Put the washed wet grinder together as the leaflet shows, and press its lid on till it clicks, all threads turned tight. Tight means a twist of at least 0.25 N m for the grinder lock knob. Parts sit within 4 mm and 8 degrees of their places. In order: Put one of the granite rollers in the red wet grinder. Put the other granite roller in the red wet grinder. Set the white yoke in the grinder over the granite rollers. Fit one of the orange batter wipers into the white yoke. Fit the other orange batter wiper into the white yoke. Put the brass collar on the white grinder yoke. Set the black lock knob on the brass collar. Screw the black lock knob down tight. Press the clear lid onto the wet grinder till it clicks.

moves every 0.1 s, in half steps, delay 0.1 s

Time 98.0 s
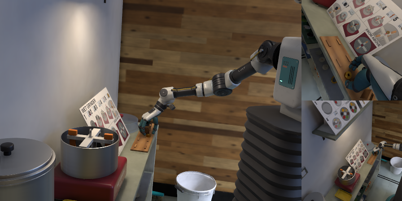C515 R512663676500600500407500462040t515520624i524575625m506574625r490540566l479539560e599582653

hold
hold
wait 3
Rt500505500i500495500m500495500
hold
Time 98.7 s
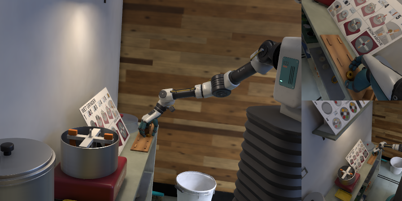C515 R512664676500600500407500462040t515520624i524575625m506574625r490540566l479539560e598583652

Rt500505500i500495500m500495500
Rt500504500i500495500m500495500
Rt500504500i500495500m500495500
Rt500504500i500495500m500495500
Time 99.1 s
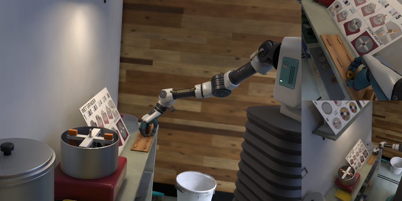C515 R512664676500600500407500462026t515526624i524567625m506567625r490540566l479539560e598583652

Rt500505500i500495500m500495500
Rt499500500i500495500m500495500
Ri500495500m500500499
Rt500506498i499499499m500498498
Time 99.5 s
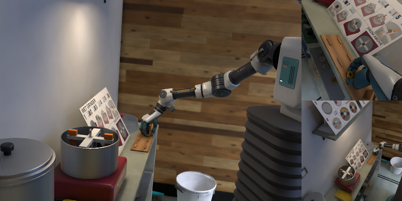C515 R512664676500600500407500462020t515527625i524562626m506563626r490540566l479539560e598583652

Rt501512497i499499499m500497498r500501498l500500498
Rt502513497i499498499m500495499r500500497l500500497
Rt501509498m500496499r500500497
R502490498i499496499m500495499r500500497l501500497
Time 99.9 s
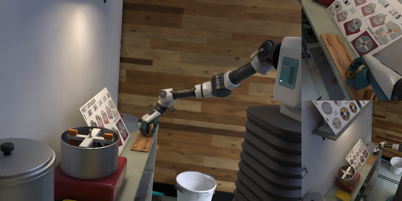C515 R512664676500600500407500462019t515530624i524563626m507563625r490540564l479539557e598583652

R502468498r500500497
R501438496500500498500r500500497l501501498
R495416483501502492500r500500497l500500498
R485406469502504488500t500509498m499494498l500500498
